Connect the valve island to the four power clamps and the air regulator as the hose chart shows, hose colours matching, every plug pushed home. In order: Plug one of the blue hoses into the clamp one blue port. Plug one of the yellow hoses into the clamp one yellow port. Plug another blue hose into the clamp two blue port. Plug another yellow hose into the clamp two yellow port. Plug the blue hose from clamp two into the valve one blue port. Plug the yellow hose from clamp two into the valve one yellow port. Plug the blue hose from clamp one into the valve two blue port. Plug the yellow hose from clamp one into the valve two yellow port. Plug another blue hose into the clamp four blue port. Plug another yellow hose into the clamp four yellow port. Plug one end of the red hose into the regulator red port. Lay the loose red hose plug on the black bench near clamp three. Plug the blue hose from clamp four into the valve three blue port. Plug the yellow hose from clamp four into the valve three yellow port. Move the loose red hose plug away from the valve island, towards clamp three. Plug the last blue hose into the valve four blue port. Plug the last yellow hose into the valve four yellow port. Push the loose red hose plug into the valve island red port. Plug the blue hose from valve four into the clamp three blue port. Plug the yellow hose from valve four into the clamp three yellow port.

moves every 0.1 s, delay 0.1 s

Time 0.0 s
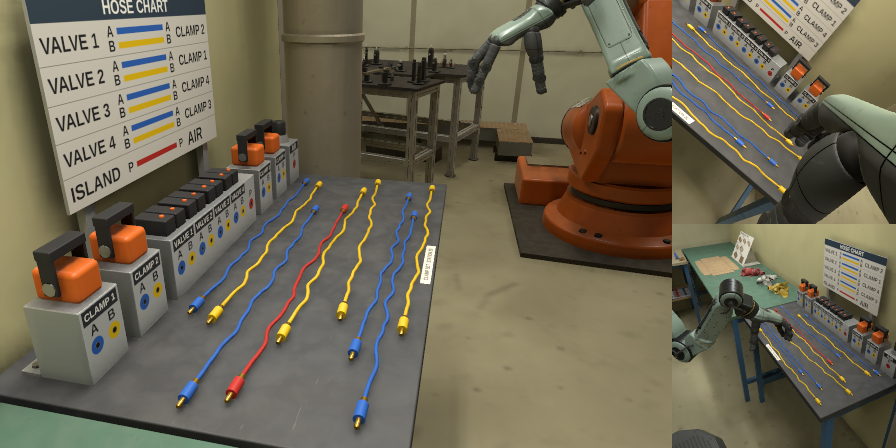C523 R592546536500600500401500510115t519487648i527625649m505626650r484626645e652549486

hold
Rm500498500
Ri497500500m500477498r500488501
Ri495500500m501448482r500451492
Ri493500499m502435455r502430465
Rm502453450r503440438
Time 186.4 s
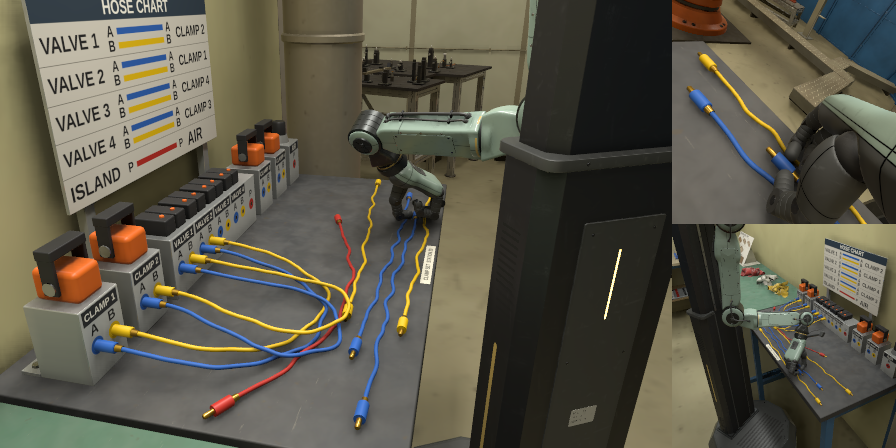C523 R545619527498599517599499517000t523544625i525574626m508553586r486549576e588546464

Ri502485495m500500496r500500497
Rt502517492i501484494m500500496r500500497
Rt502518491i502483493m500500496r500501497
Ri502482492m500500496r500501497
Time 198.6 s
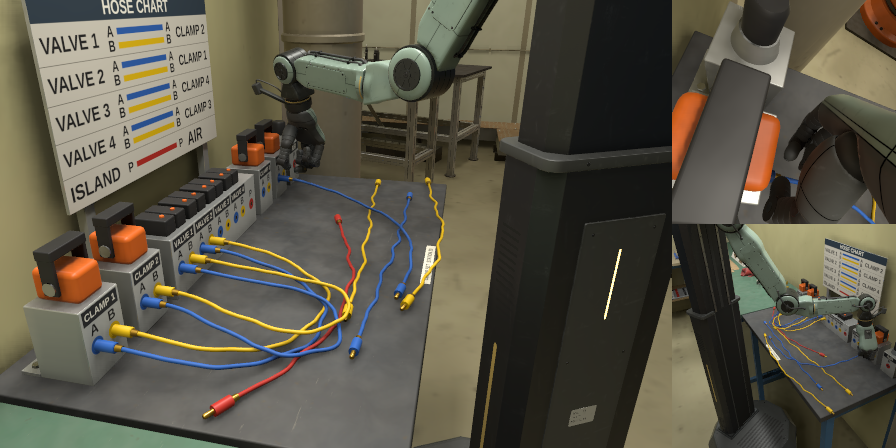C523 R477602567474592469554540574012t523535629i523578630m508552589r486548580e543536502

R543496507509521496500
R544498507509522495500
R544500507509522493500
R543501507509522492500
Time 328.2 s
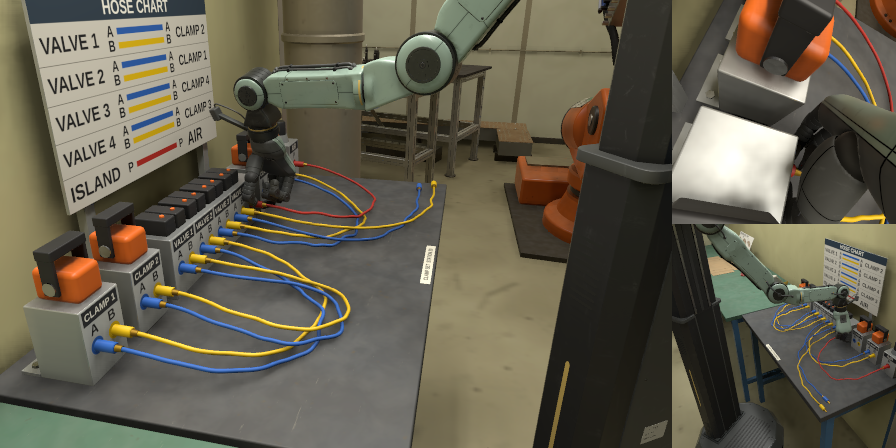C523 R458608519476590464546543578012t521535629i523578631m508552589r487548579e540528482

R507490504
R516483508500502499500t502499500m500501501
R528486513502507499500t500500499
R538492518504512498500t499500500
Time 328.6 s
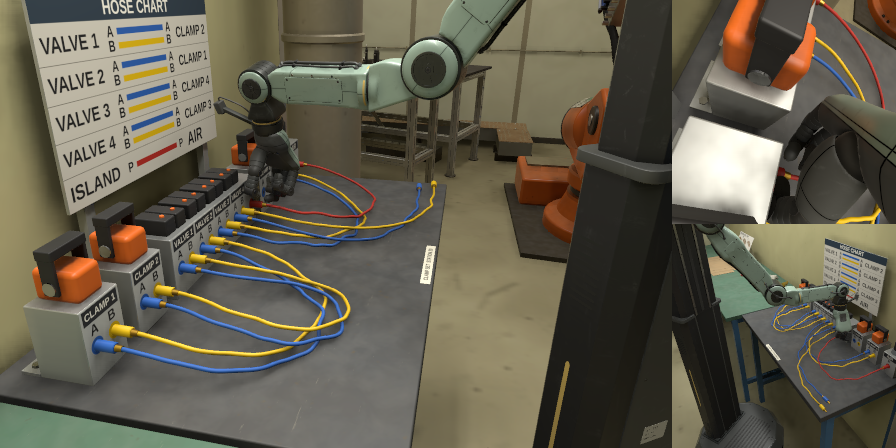C523 R465603522475591467550541576012t524534629i523578631m508553590r487548579e546532482

R547495523505517497500
R551497526507519497500t499500500
R553499526507520496500
R553499526506520495500
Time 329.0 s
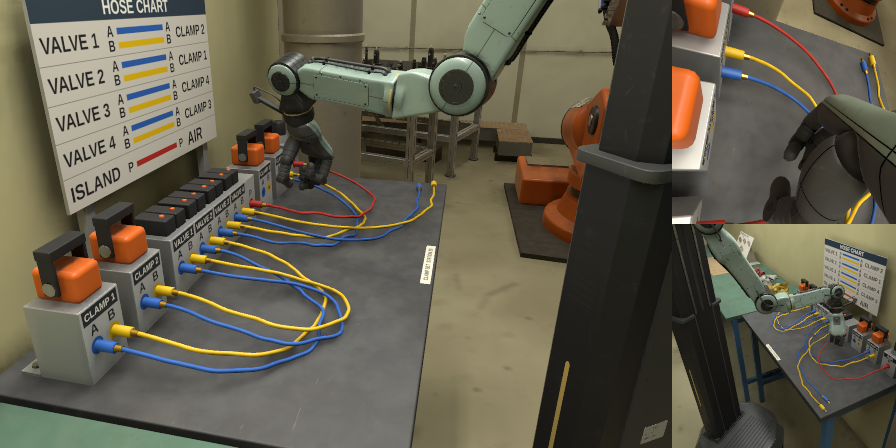C523 R486601534472594483571532563012t523535629i523578631m508553590r487548579e559538480

R553499527506520494500
R553500527506521493500
R553501527506522493500
R552503527506522493500
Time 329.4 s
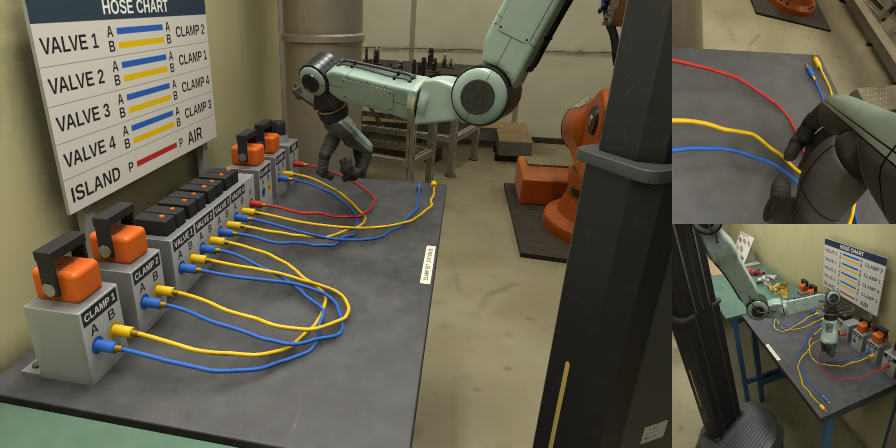C523 R507601545476597498588522543012t523535629i523578631m508553590r487548579e567541481

R552506526506521493500
R552508526505520493500
R552510527504520493500
R550511526504519492500
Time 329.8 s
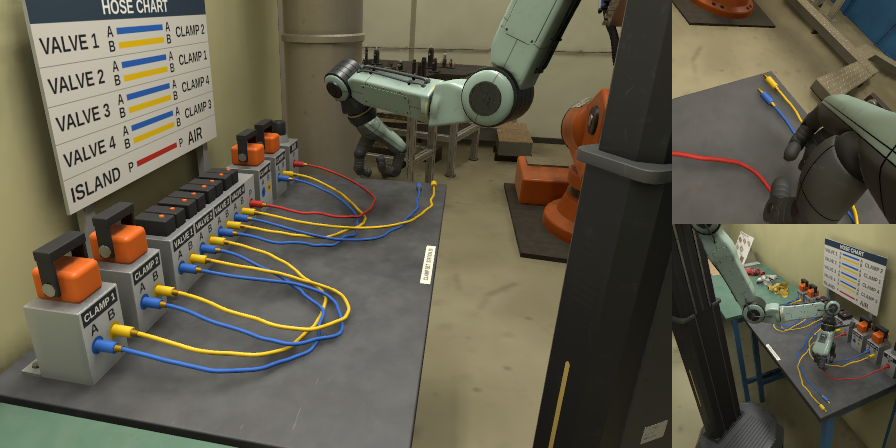C523 R533604559488599512599510511012t523535629i523578631m508553590r487548579e572541484

R544512523503517493500
R538512520502514494500
R531510516502511495500
R522507512502508496500
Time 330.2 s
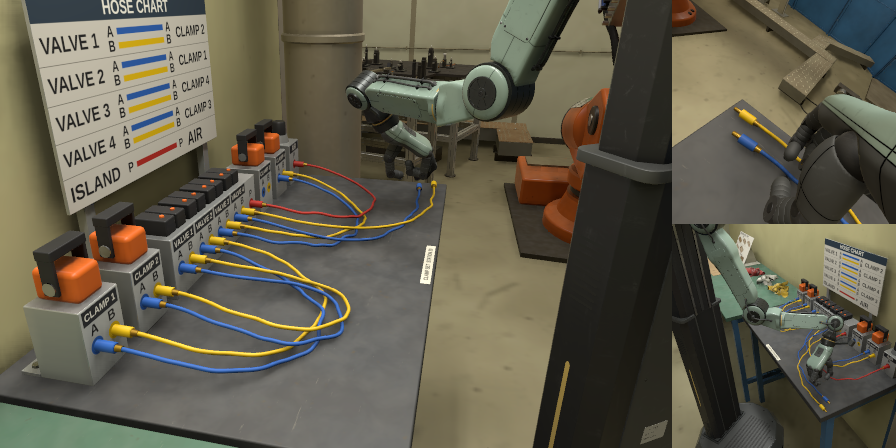C523 R551609568500599517599502490012t523535629i523578631m508553590r487548579e572540490

R512504506
hold
hold
R500500500
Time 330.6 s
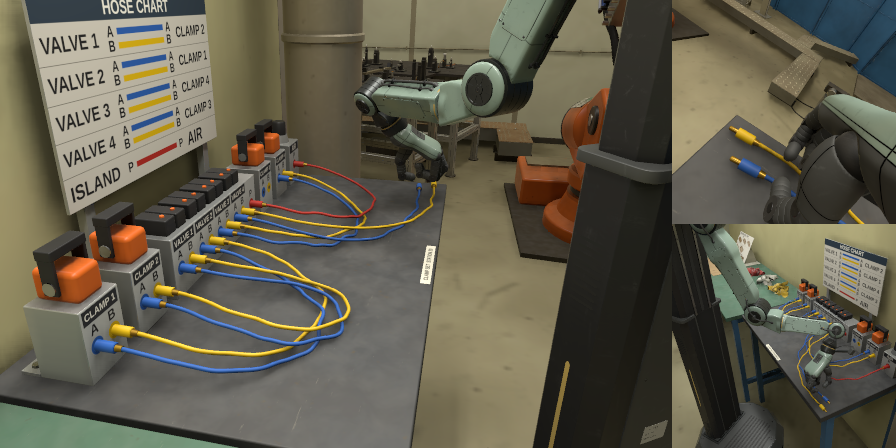C523 R554610569502598518599500486012t523535629i523578631m508553590r487548579e572539492

R501505506
R501509513
R501511516500501500500
R501513514
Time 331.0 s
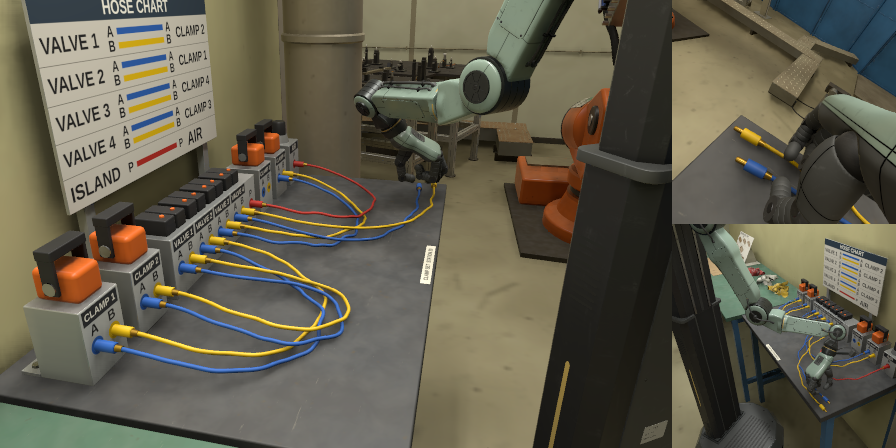C523 R554613573502598517599500486012t523535629i523578631m508553590r487548579e570537496

R501513509
R501512504
R501510501
R500508500
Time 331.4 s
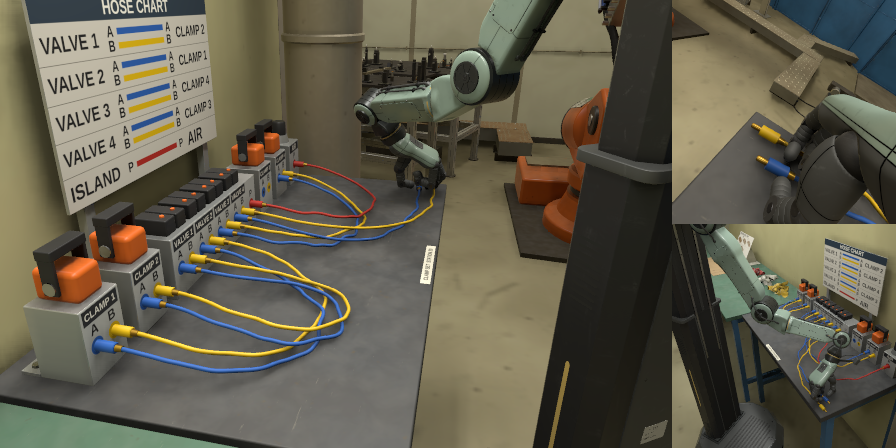C523 R555619577503598517599500485012t523535629i523578631m508553590r487548579e568535500

R500506500
R500505500
Rt499503500i500497500
Rt500504500i501496500
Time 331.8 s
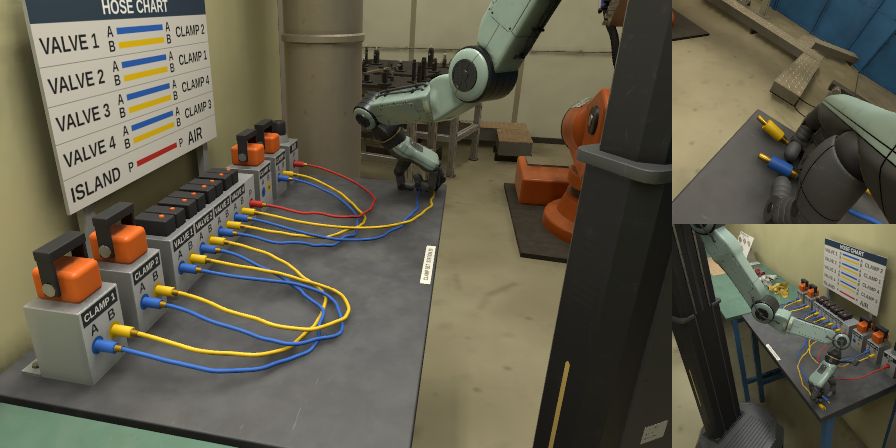C523 R555619577503598518599500485011t522535628i523578630m508553590r487548579e568535501

hold
Ri500496501
Ri500496501
Rt500501500i500501500
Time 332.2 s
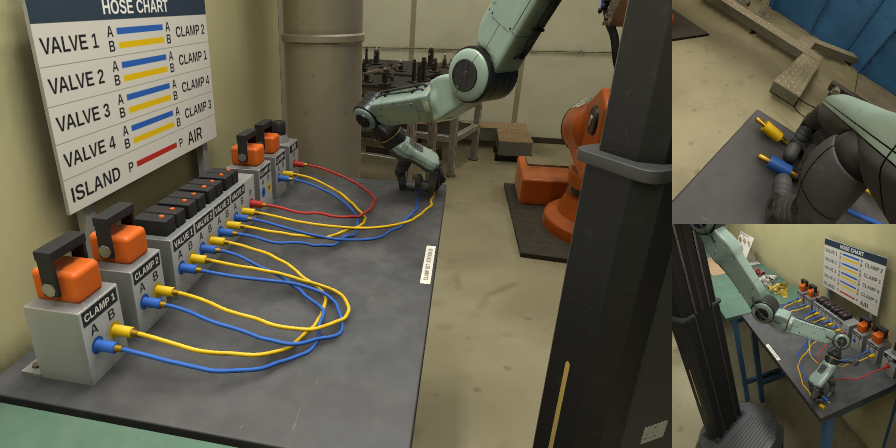C523 R555619577503598518599499485007t523539628i524576631m508553590r487548579e568535501

Rt500502501i500501500
hold
hold
Rt500502500
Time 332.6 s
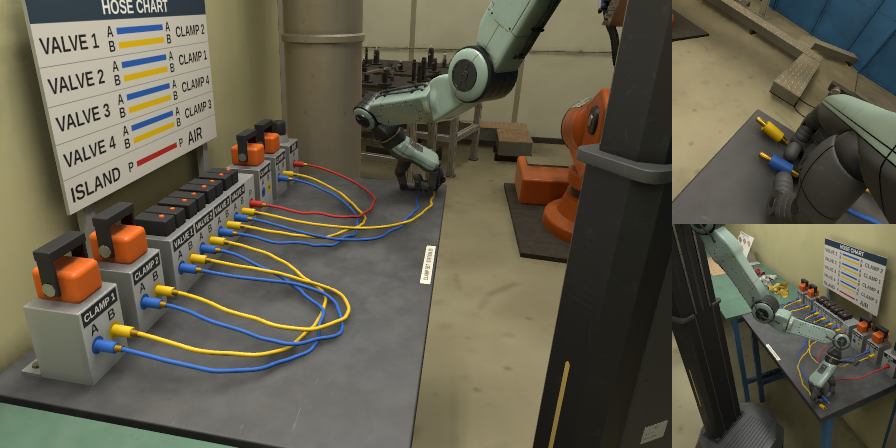C523 R555619577503598518599499485005t523541628i523578630m508553590r487548579e568535501

hold
hold
hold
Rt500501501i500500501
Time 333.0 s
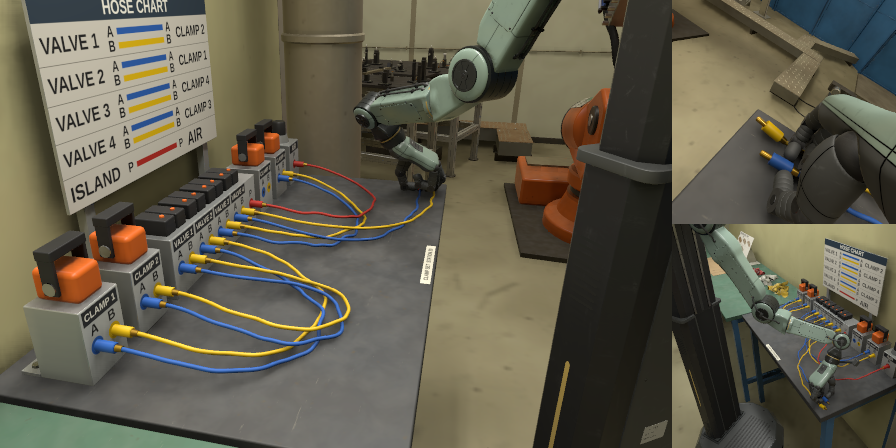C523 R555619577503598518599499485004t523542628i523578630m508553590r487548579e568535501

hold
hold
Rt500502500
hold
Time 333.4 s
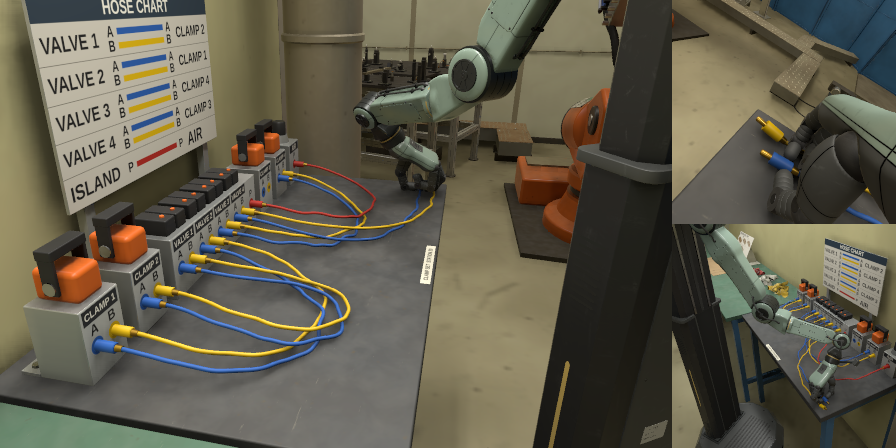C523 R555619577503598518599500485003t523544628i523578630m508553590r487548579e568535501

hold
Rt500502500
hold
hold
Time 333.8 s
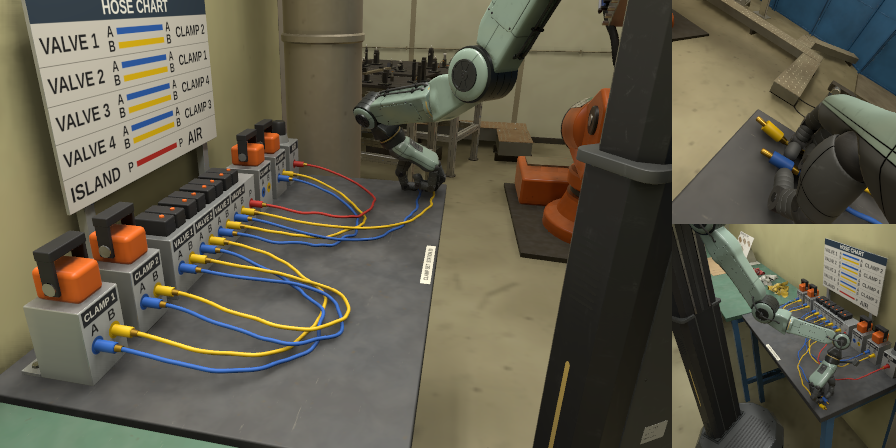C523 R555619577503598518599499485001t523545628i523578630m508553590r487548579e568535501

Rt500501499i501496499m500500499
Rt501510494i502487494m500500496r500500497
Rt502517489i504480490r500500496
Rt503519488i504479489m500500496
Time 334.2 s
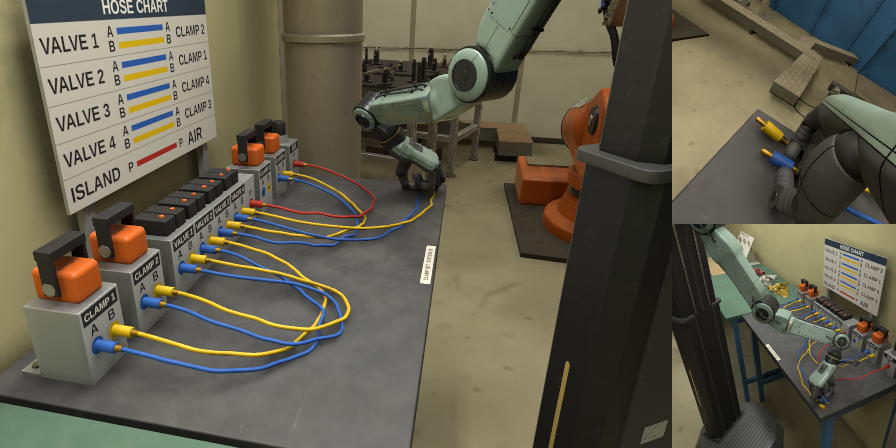C523 R555620577503598518599499485000t523547627i524576629m508553587r487548578e568535501

Rm500500496r500500497
Rm500500496r500500497
Rm500500496r500500497
Rm500500496r500501497
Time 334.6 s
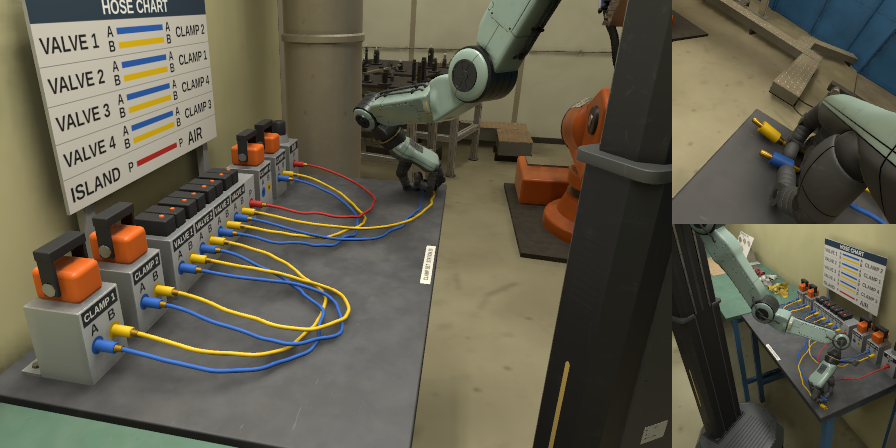C523 R555620576504598518599499485000t523548626i526575629m508553582r487549574e568535501

Ri502480490m500500496r500501497
R499501502
R497493501499498501500t503518490m500501497r500501497
R492483500499496501500
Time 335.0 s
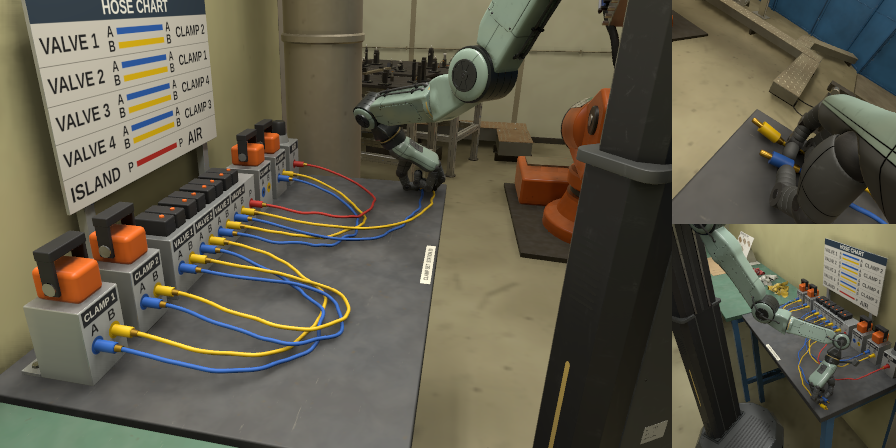C523 R555619577503598518599499485000t523548626i526574629m508553578r487550570e568535500

R481474499500492502500
R470471497500487502500t503517490i502481490m500500499r499501498
R459472495500482502500t503519489i502479489r499502499
R449475496500480502500
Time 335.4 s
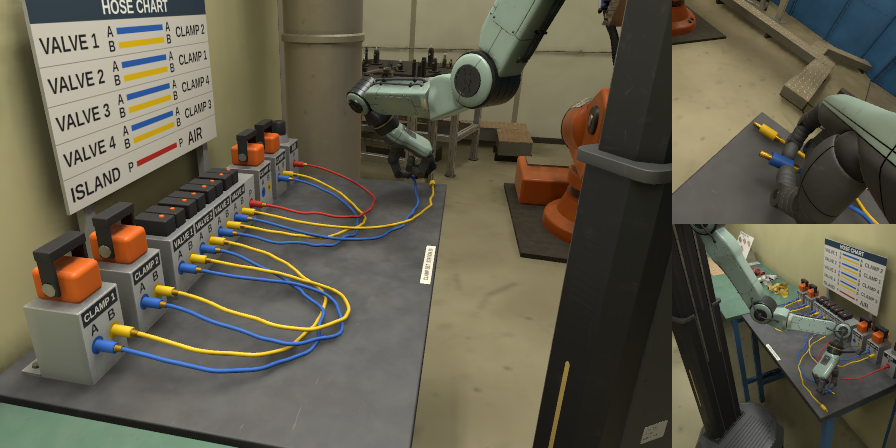C523 R544608576498599517600502501000t522548627i528574630m508554576r486551568e567537495

R444483495499482502500
R443489495499484502500
R447492493500484502500
R453493490500484503500
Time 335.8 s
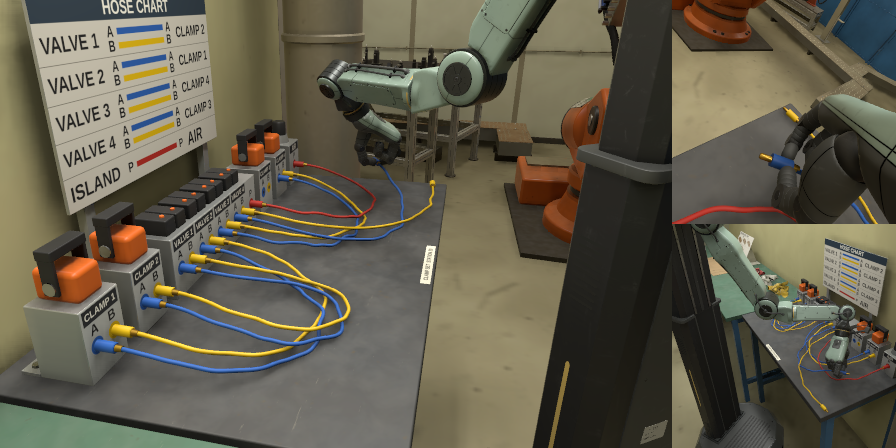C523 R519601574491599515596504528000t521548627i526574630m508554576r486552567e558534494

R464496488498482504500
R473498487497481506500
R480501482496481507500
R482504477495480507500
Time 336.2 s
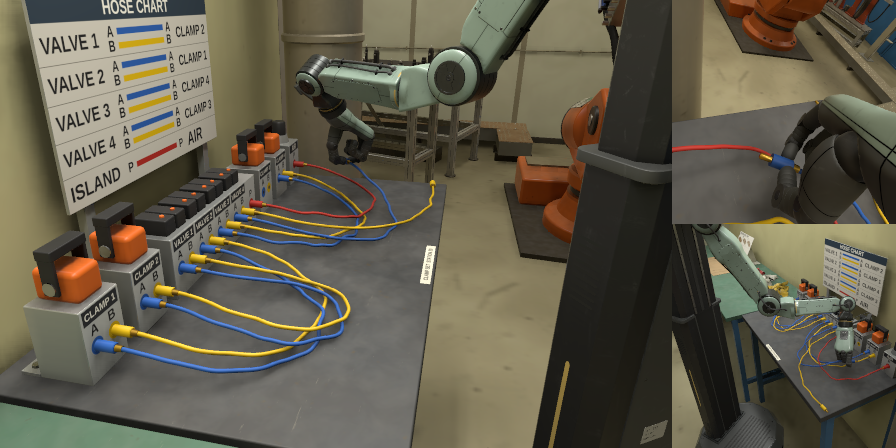C523 R502599566481598506582513556000t521548627i526574630m508554576r486552567e559536489

R478504470493478506500
R474503465492477506500
R473503463491476506500
R473505464491476506500
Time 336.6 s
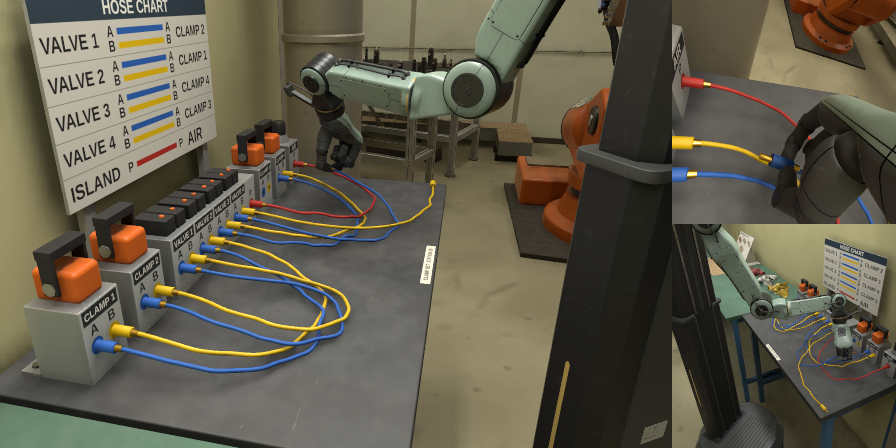C523 R491601550473595487556527578000t521548627i526574630m508554576r486552567e564539483

R474507467491477505500
R476510469491479504500
R479511475492482503500
R482510483494487502500
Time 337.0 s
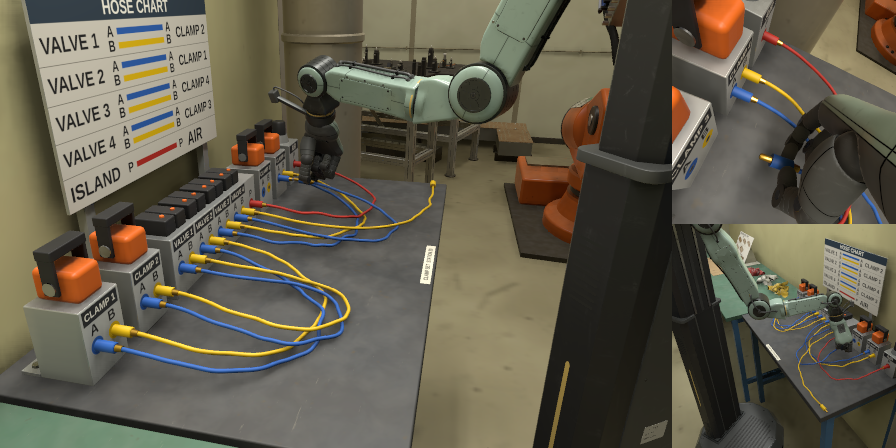C523 R481604537475592468530538588000t521548627i526574630m508554576r486552567e563539481

R483507492497493501500
R483506499
R484505503
R486504504
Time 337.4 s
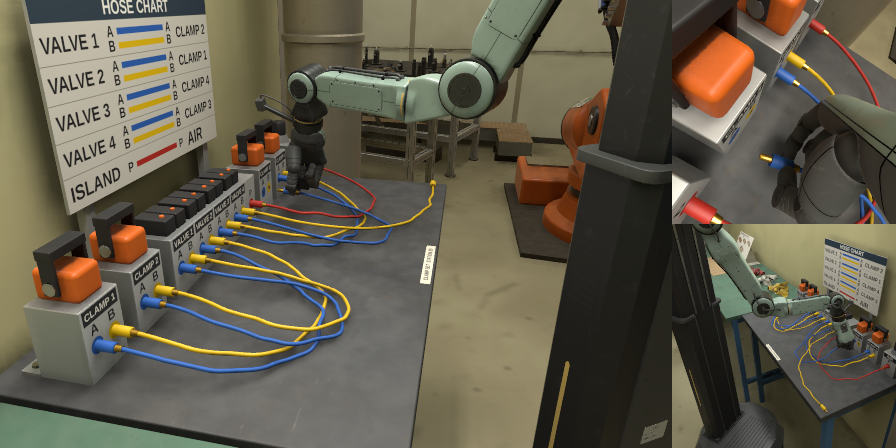C523 R473607534477590463521542588000t521548627i526574630m508554576r486552567e557537484

R492502502
hold
Rt505517490i502482490
Rt505513492i501485492m500501498r500500499
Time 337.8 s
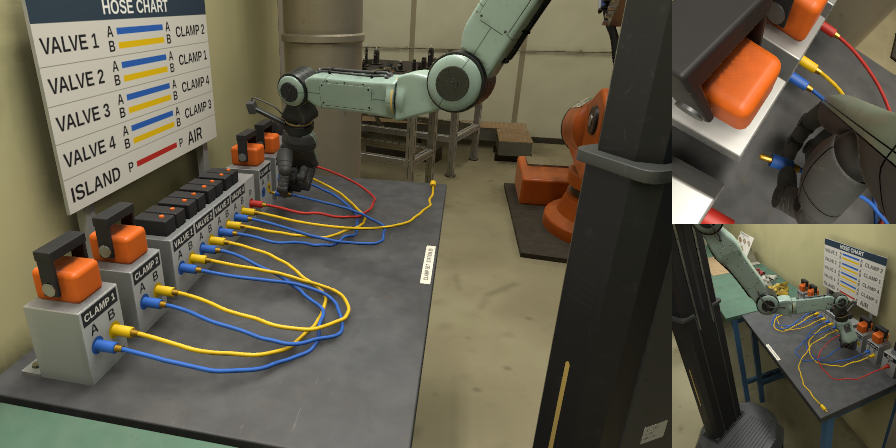C523 R470608535477590463521542588000t521548627i526574630m508554576r486552567e555535485

Rt504509495i499489495r500501498
Rt503508496i496492496r500500499
Rt503508496m500500501
R500500500499503499500
